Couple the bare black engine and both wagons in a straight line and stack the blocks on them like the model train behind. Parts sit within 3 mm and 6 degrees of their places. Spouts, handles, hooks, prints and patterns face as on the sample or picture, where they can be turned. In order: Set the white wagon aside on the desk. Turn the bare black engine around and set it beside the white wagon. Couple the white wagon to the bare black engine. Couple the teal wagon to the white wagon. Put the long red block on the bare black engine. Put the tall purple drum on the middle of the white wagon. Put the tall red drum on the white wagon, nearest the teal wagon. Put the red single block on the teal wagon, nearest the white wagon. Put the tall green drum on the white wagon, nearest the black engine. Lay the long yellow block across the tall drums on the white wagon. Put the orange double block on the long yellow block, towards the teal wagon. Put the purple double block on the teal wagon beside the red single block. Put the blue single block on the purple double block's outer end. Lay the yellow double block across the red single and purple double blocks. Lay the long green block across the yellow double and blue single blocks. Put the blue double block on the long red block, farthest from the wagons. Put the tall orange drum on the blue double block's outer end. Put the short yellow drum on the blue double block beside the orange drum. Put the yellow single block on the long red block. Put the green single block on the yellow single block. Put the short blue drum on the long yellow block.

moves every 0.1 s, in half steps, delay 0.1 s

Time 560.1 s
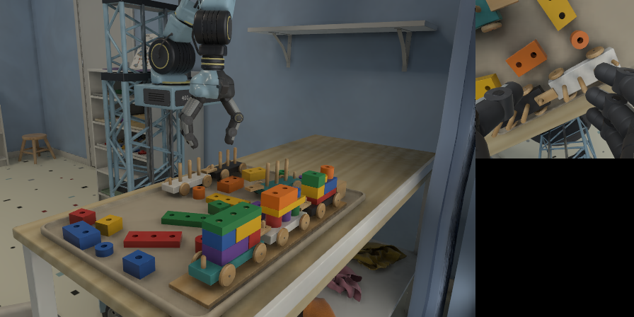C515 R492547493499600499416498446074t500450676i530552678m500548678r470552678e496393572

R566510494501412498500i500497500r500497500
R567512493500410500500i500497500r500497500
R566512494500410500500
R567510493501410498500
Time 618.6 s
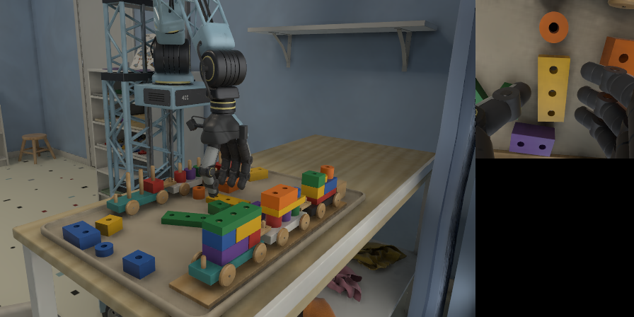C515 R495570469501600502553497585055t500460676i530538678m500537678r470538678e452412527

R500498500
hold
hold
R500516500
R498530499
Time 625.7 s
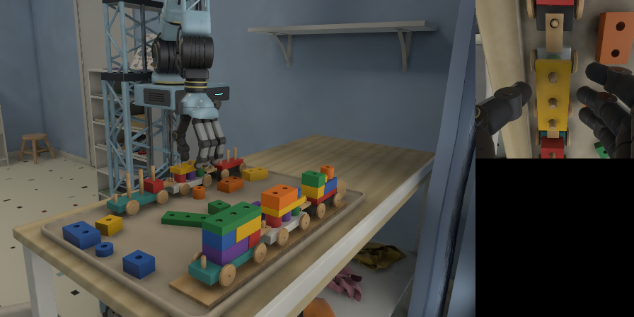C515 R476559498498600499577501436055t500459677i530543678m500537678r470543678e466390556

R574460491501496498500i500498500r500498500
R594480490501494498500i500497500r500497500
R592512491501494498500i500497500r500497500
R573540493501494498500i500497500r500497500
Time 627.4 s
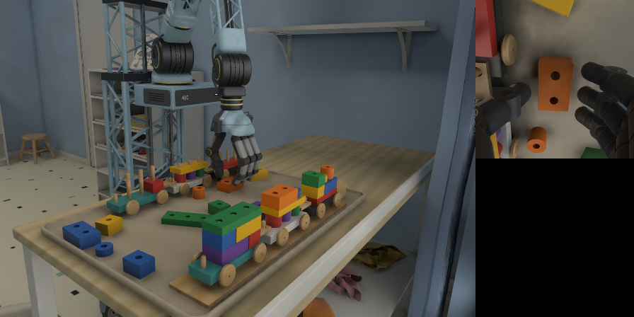C515 R500574496501600499581499441055t500460676i530538678m500538678r470538678e480402545

R499516502
hold
hold
hold
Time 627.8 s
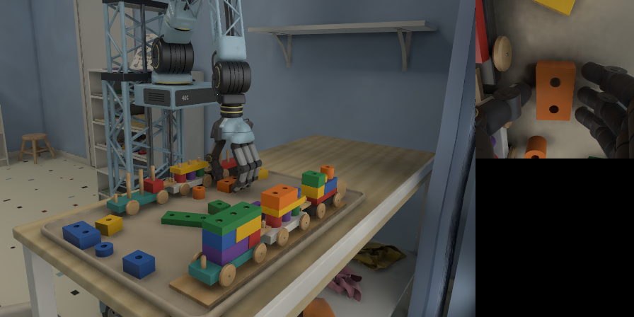C515 R500576496501600499581499441054t500460676i530538678m500538678r470538678e480404544

Rt500509500m500488500
hold
Rm500489500
Rm500493500
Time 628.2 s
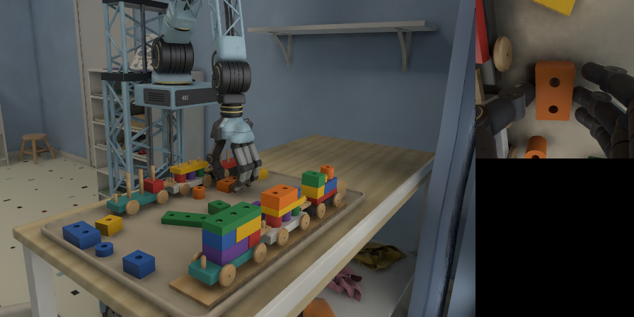C515 R500576496501600499581499441038t500467677i530538678m500528679r470538678e480404544

Rt500506499m500490499
Rt500508498m500487497
Rt500510497m500484496
Rt500512496m500482494
Rt500513496
Rt500514495
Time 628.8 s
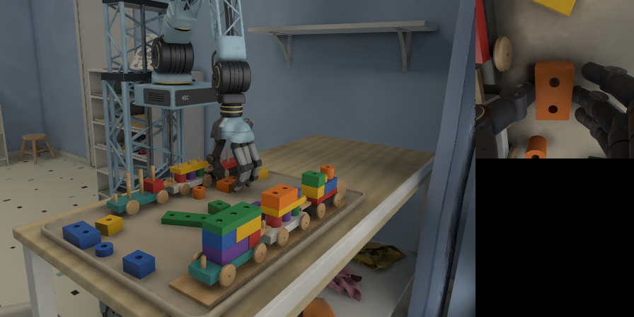C515 R500576496501600499581499441036t500468676i530538678m500527679r470538678e480404544

hold
hold
R500488500
R500474500
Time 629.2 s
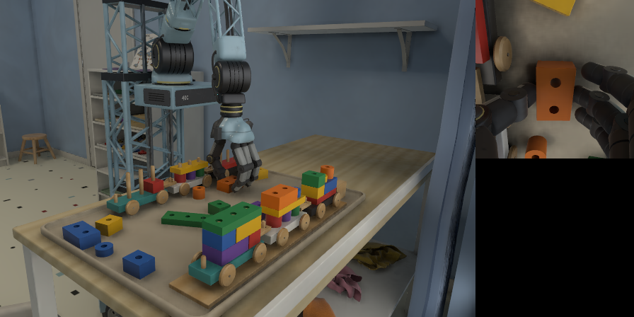C515 R500576496501600499581499441036t500469675i530538678m500528679r470538678e480403544

R494448499
R486428498
R463414494
R438416492502502501500
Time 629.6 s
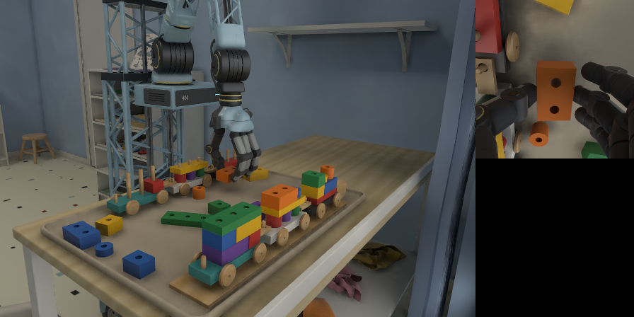C515 R498565496501600499581499441036t500469675i530538678m500529679r470538678e474395553

R413434490502504501500
R398456487502504501500
R400478488
R414490488502502501500
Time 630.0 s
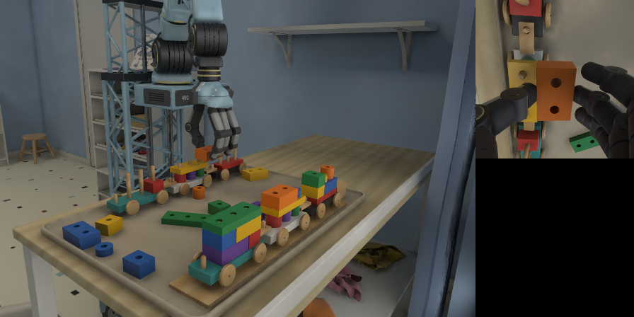C515 R477552493501600500579499439036t500469675i530538678m500529679r470538678e462388558

R442504492
R469512497
R487510499
hold
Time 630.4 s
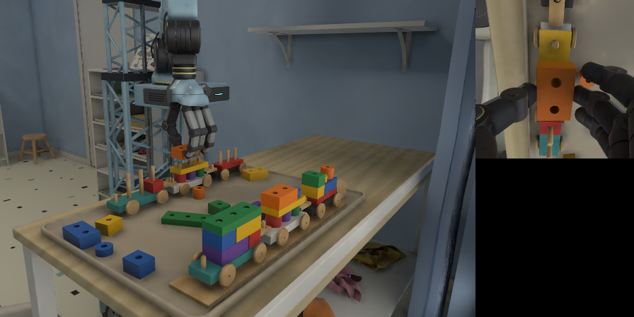C515 R469553492501600500579500439036t500469675i530538678m500529679r470538678e458389556

hold
R502500501
hold
R500502500498500499500
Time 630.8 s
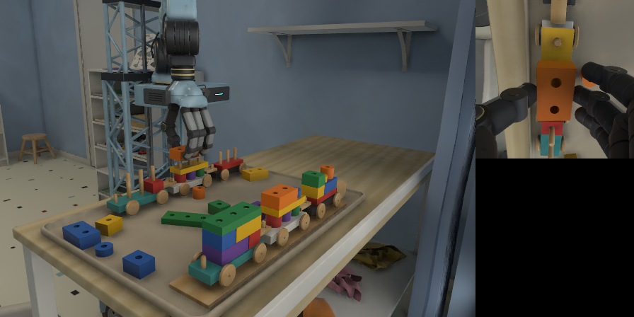C515 R469553492500600500579500439036t500469675i530538678m500529679r470538678e458389556

R500504500496502498500
R499504502495502496500
R499504502495500496500
hold
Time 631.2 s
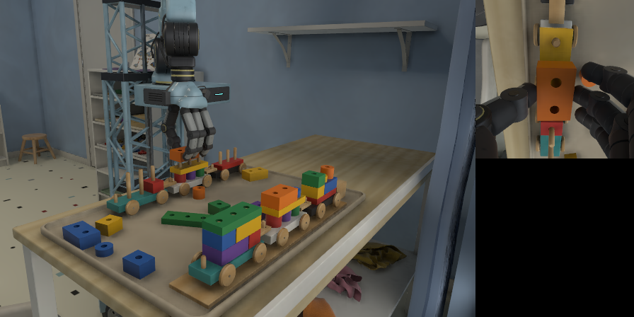C515 R469554492502600498578497438036t500469675i530538678m500529679r470538678e457388556

R501502498
R501508498
R500516500
R500520500
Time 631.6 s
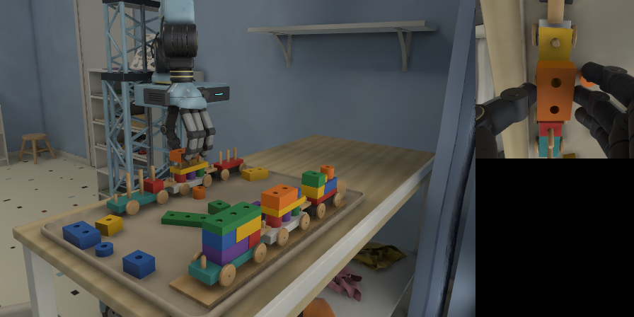C515 R469556491503600497579496438036t500469675i530538678m500529679r470538678e457389554

R501520503
R499514502
hold
hold
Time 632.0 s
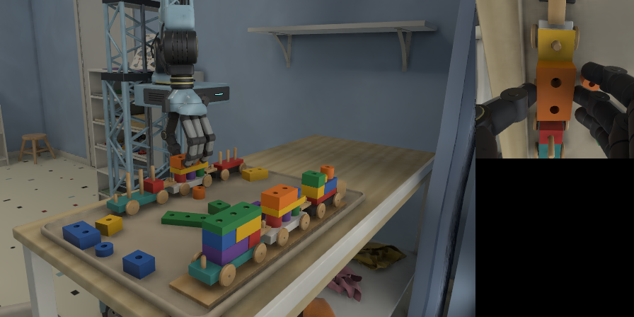C515 R469559492503600497579496438036t500469675i530538678m500529679r470538678e457391552

hold
hold
hold
hold
Rt500490500i500512499m500509500
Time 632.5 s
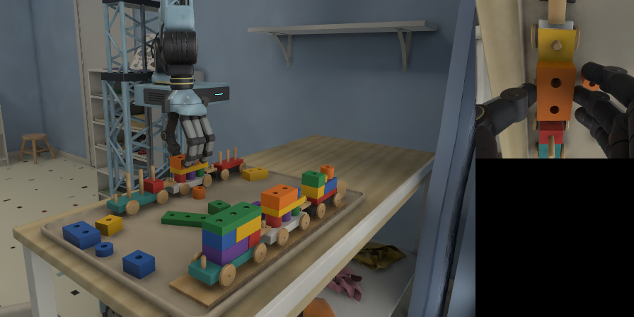C515 R469559492503600497579496438036t500469675i530538678m500529679r470538678e457391552

Rt500483500i500519501m500512500
Rt500479499i500519501m500513500
Rt500488500i500519500
Rt500500501i500519498m500502499
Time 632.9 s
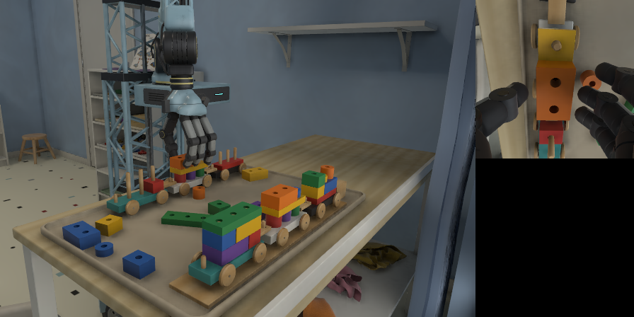C515 R469559492503600497579496438065t500452675i530559679m500541679r470538678e457391552

Rt500506501i500519497m500498499
Rt500507501i500519496
Ri500519495
Ri500518494
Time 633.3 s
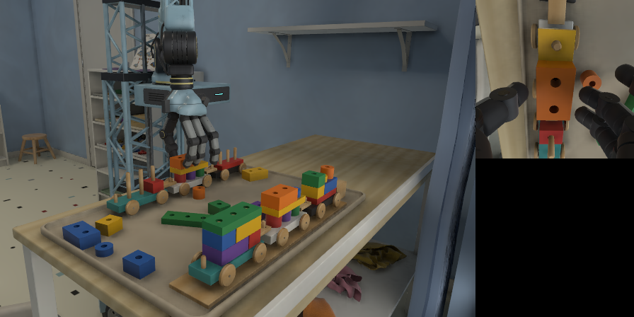C515 R469559492503600497579496438058t500458676i530585675m500539678r470538678e457391552

Ri500515495
Ri500511497
Ri500508498
R500498500i500507498
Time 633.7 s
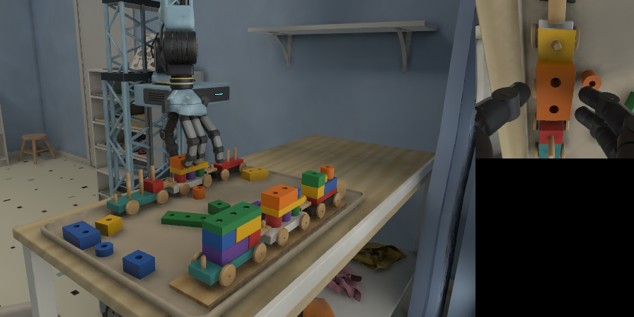C515 R469559492503600497579496438057t500459676i530599670m500539678r470538678e457391552

R503484499i500507498
R504470495500504500500i500507498
R515456485500520500500i500507497
R526454470500540500500i500507497
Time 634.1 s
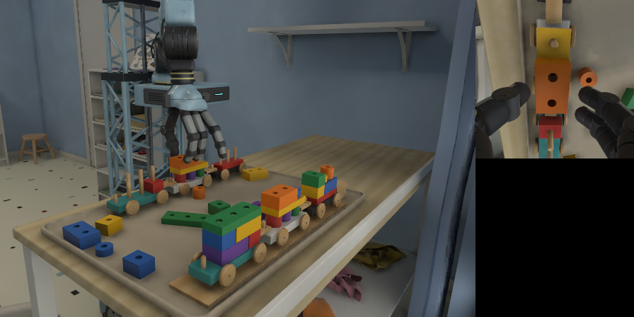C515 R471552490503600497572496431057t500459676i530608667m500539678r470538678e458388556

R538468460500564500500i500507496
R538488458502584501500i500507497
R538504458502592501500i500506496
R538508460500592500500i500506496
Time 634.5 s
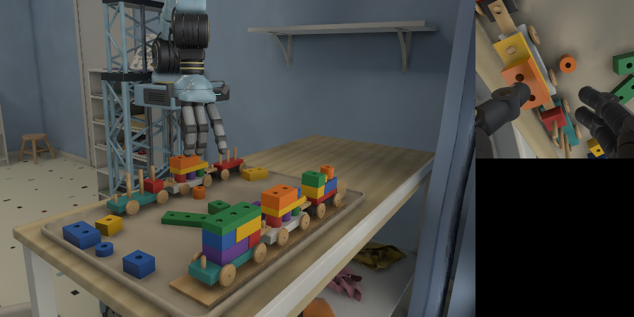C515 R479550481500600497521497402057t500459676i530617663m500539678r470538678e469391556

R537512462500592500500i500507495e576532488
R535514461500594500500e578538487
R536516459500594500500i500504497e576542486
R536516459498592499500i500501499
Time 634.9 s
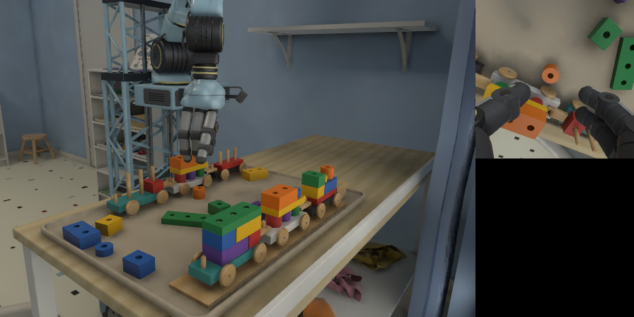C515 R485553474499600498463498407057t500459676i530624658m500539678r470538678e485398554

R536516459498592499500
R536516459500592500500
R536516459500592500500
R536516459498592499500
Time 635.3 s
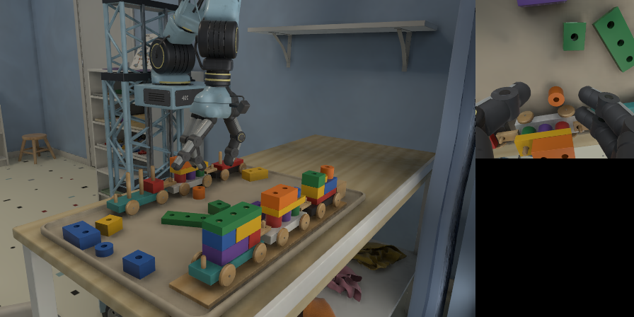C515 R493556465498600499413498450057t500459676i530624657m500539678r470538678e500409551

R535518461498594499500
R535518461498594499500
R535518461498590499500
R535518461498588499500
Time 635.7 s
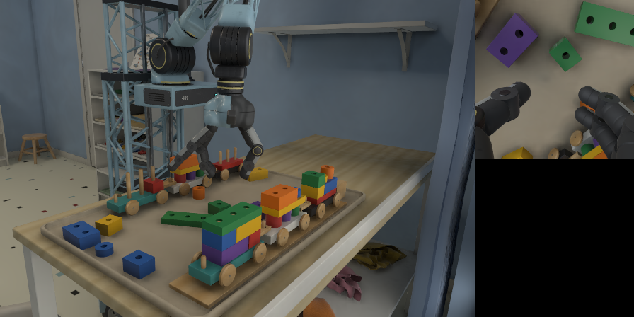C515 R500559457498600500401498515057t500459676i530624657m500539678r470538678e512421549

R535522461498588499500
R536528459499582497500
R531530466499556497500
R520526476500528500500
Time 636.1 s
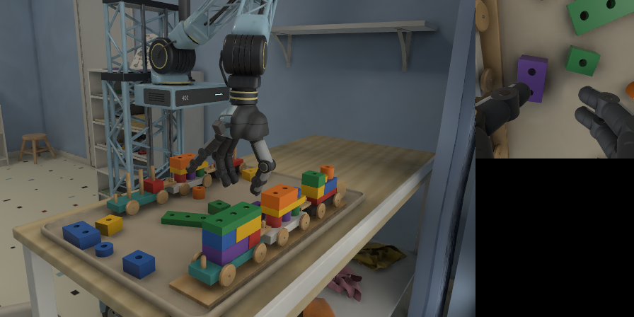C515 R508565449499600501425499566057t500459676i530624657m500539678r470538678e520433545

R509516489
hold
R500500500
hold
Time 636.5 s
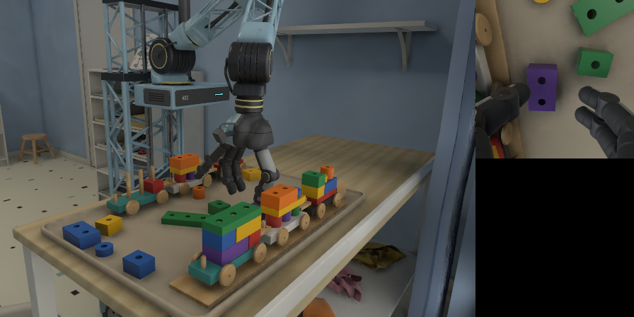C515 R508567448499600501426498568057t500459676i530624657m500539678r470538678e521436544

Rt500490500m500492500r500492500
Rt500482500m500489501r500488500
Rm500489501r500488500
Rm500488500r500488500
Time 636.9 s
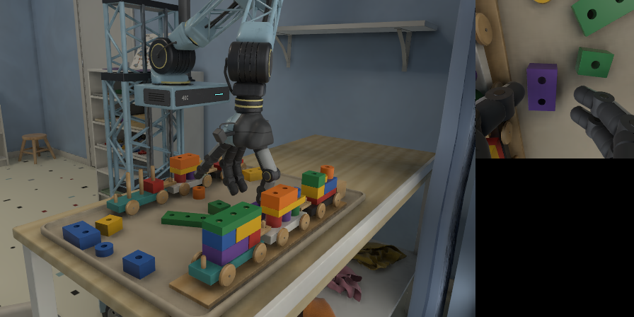C515 R509567448499600501426499567061t500446676i530624657m500530679r470528679e521436544

Rm500491499
hold
hold
hold
Rm500499500
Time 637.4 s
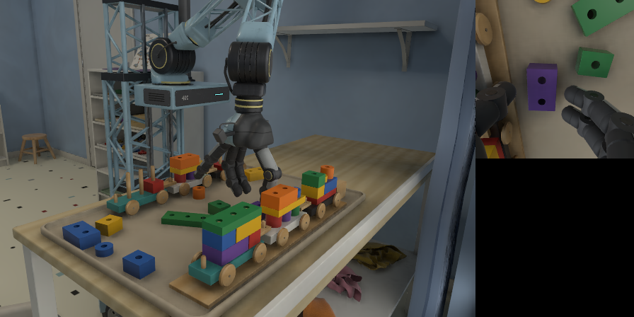C515 R509567448499600501426499567056t500441676i530624657m500521678r470520679e521436544

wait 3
R500508500
R502520501498498499500
R502534501
R500540500e509526489
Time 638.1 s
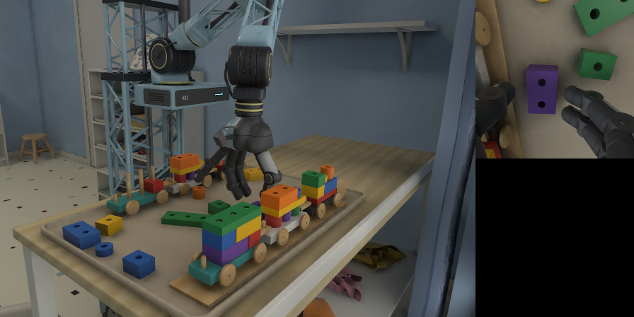C515 R509571448499600500425499567056t500441676i530624657m500521678r470520678e521438543

R498536499
R500526500
R500512500
hold
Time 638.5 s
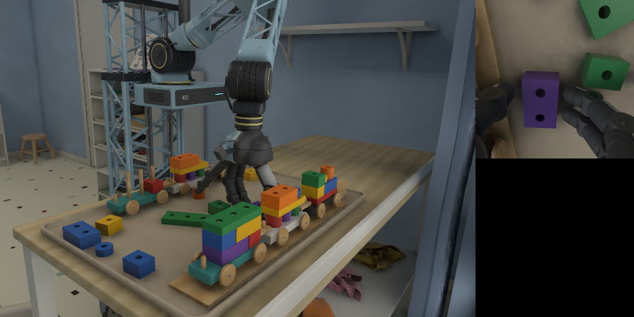C515 R509576448499600500426499567056t500441676i530624657m500521678r470520679e523442541

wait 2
Rt500510500m500489499
hold
Rm500489499
Rm500494499
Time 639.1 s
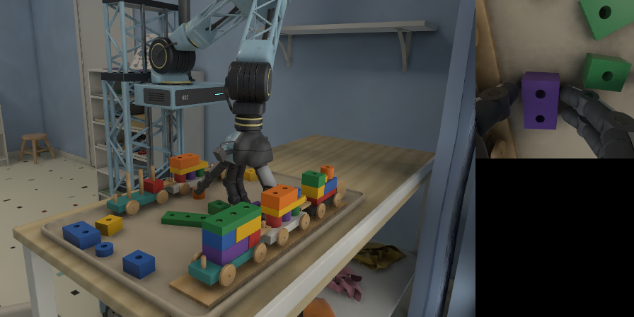C515 R509576448499600500426499567041t500448676i530624657m500512678r470520679e523441542

Rt500504500m500493498
Rt500506499m500491496
Rt500508499m500489495
Rt500510498m500487494
Rt500511498m500486493
Rt500512498m500485493
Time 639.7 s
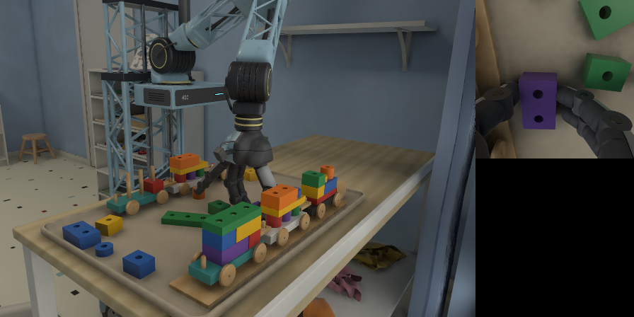C515 R509576448499600500426499567037t500450676i530624657m500510677r470520679e523441541

hold
hold
R499486502
R495468502
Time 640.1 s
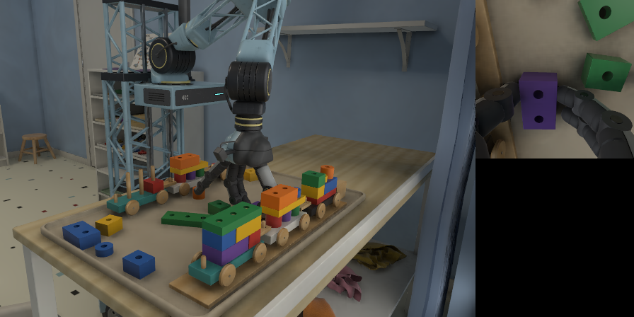C515 R509576448499600500426499567037t500450675i530624657m500510677r470520679e523441542

R479442504
R457426507
R424426512500498500500
R396438517
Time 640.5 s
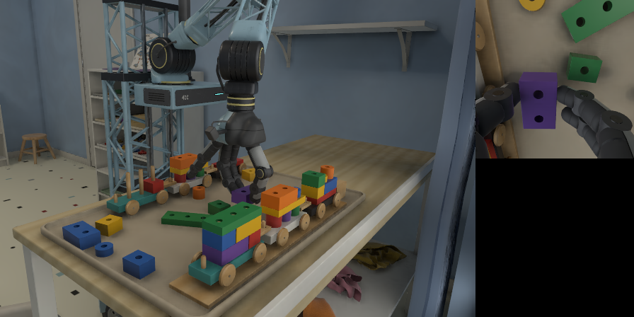C515 R500562449499600500425500566037t500450675i530624657m500510677r470520678e518431545

R377456520502496501500
R373468520
R373472520502496501500e445464486
R373472520500496500500e444466488
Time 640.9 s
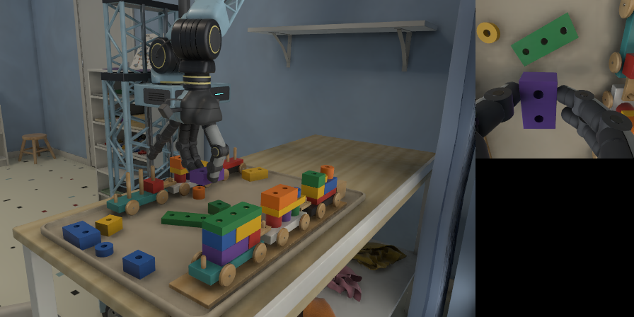C515 R474555453499600500423499564037t500450675i530624657m500510677r470520678e506420543

R372474522500496500500e442468487
R374476523
R384480520502498501500
R398488518
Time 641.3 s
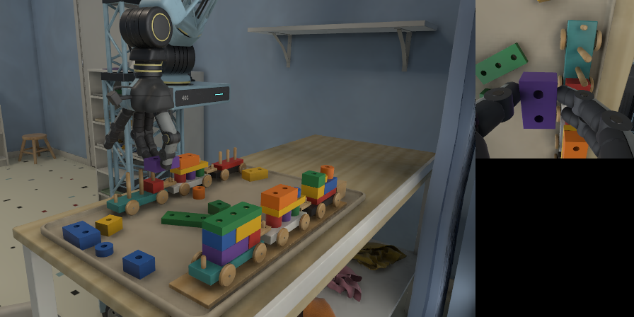C515 R449550457500600500422500563037t500450675i530624657m500510677r470520678e494414540

R427500511500498500500
R458510505
R484510502
hold
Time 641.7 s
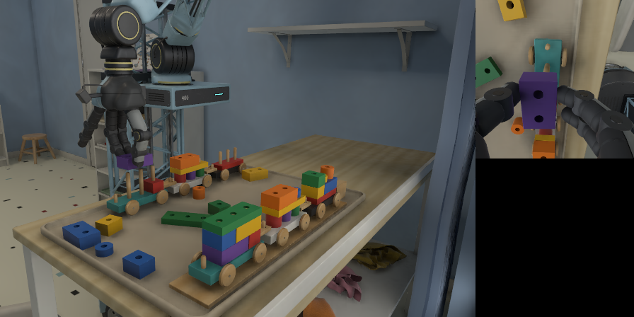C515 R438551459500600500421500562037t500450675i530624657m500510677r470520679e488413537

hold
hold
R501504503502502501500
R498508504502504501500
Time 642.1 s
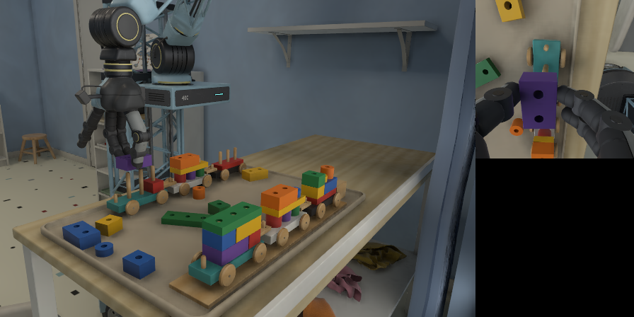C515 R438551459500600500422500562037t500450675i530624657m500510677r470520678e488414537

R498514504
R499516502
R500524500
R500530500
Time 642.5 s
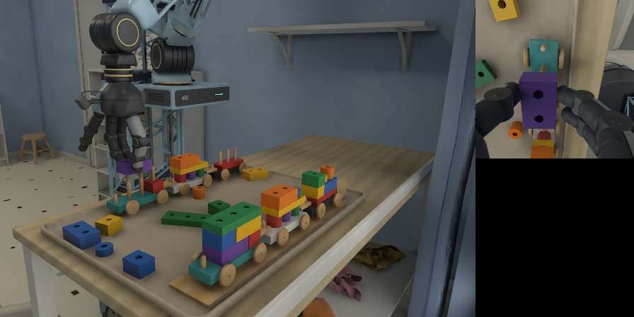C515 R438555459500600501422499563037t500450675i530624657m500510677r470520678e488416535

R498538499
R498542499
R500544500
R500540500
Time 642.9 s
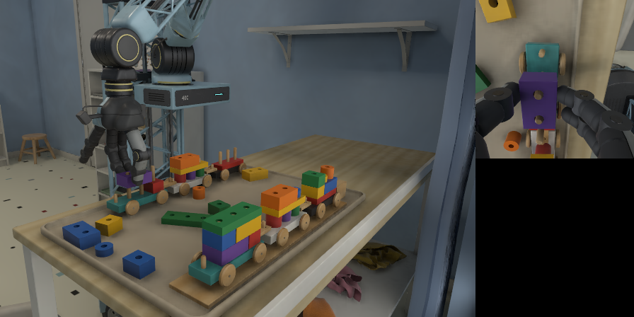C515 R437564459500600501422499563037t500450675i530624657m500510677r470520679e488420531

R499534502
R500526500
R498514499
R500506500
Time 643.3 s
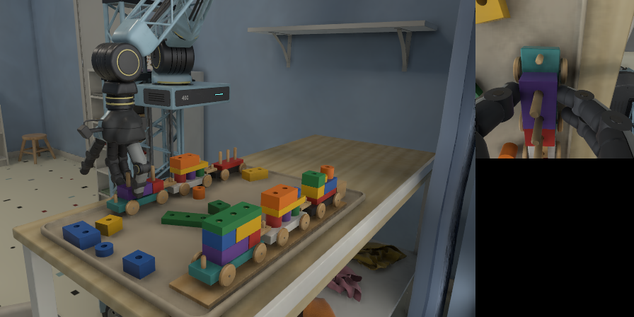C515 R437569459500600501423499563037t500450675i530624657m500510677r470520678e487423529

hold
hold
hold
hold
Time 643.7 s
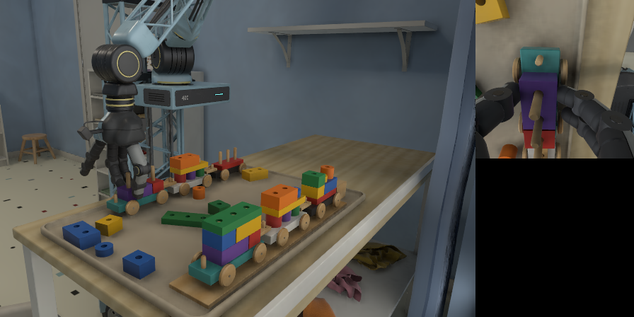C515 R437569459500600501423499563037t500450675i530624657m500510677r470520678e487423529

Rt500490500i500495505m500509500
Rt500483500i500485512m500508499
Rt500477498i500484512
Rt500489499i500484510m500509500
Rt500501500i500482510m500505501
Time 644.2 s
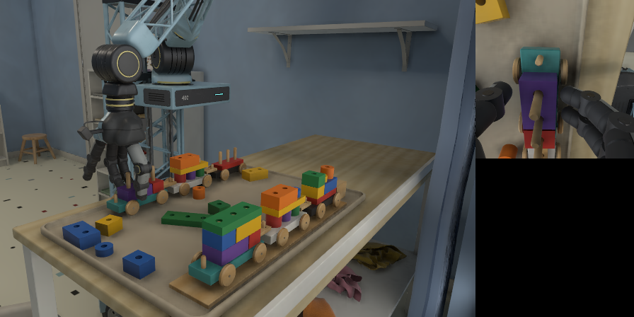C515 R437569459500600501423499563063t500432675i530608670m500519676r470520679e487423529

Rt500508501i500482509m500502501
Rt500508501i500482508
Ri500481508m500499501
Ri500481506
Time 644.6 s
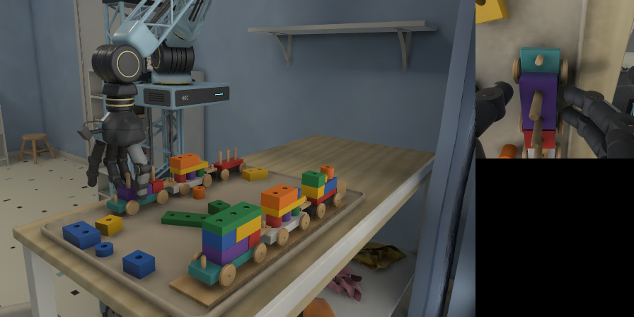C515 R437569459500600501423499563058t500440676i530586680m500521678r470520678e487423529

Ri500481505
Ri500480504
Ri500480503
R500498500i500480502
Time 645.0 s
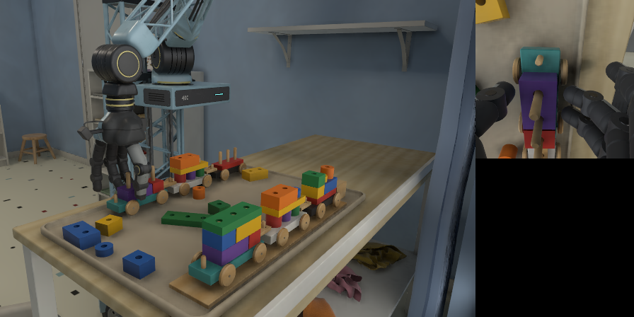C515 R437569459500600501423499563057t500441676i530562686m500521678r470520679e487423529

R500486500i500480501
R501470498i500481500
R502444495i500485499
R506422483i500490498e512474527
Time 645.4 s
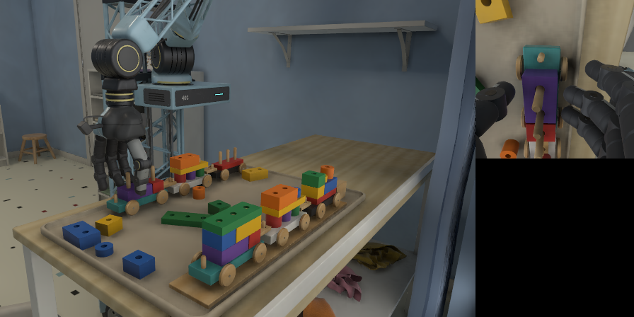C515 R438563459500600501422499563057t500441676i530539686m500521678r470520679e488420531

R514420463i500493498
R524438441502498501500i500494498
R532474414502496501500i500494498
R539506397500496500500i500494497
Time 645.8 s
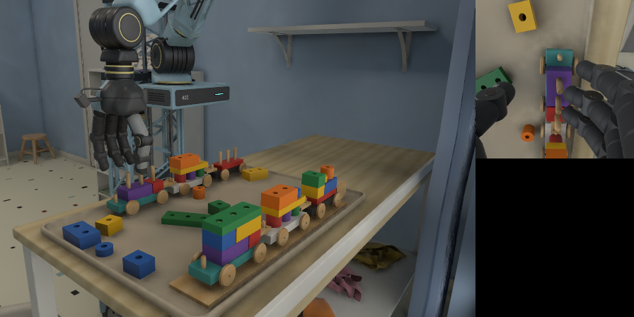C515 R442550447499600501422499562057t500441676i530531684m500521678r470520678e490420532

R543532388500496500500i500495497
R543540388498496499500i500495497
R543546388498496499500i500494497
R543546388498496499500i500495497
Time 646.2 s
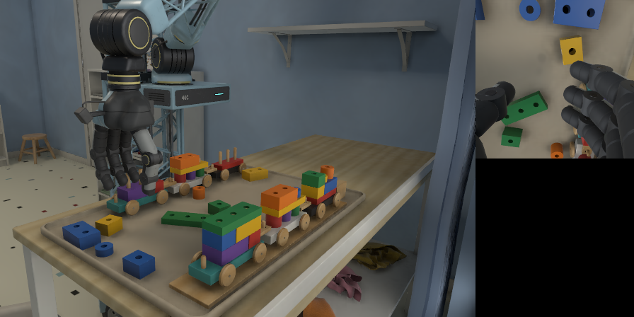C515 R452558422499600502420498560057t500441676i530523680m500521678r470520678e489437520

R543546390498496499500
R543546394496496498500
R539542403496496498500
R533538412
